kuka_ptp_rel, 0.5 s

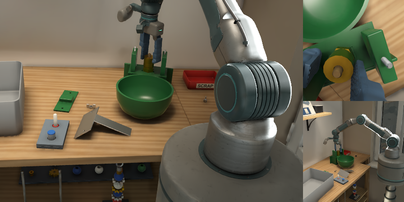R joints -27 54 70 0 56 61, 647 310 154, 0 1 -100, 57 82 1, 49. Torso joints 310. Base. Camera -701 149 741, 86 8 -50, 14 -99 9

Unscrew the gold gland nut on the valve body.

PTP_REL {A1 1.11, A2 0.11, A3 -0.20, A4 0.06, A5 0.14, A6 36.93}
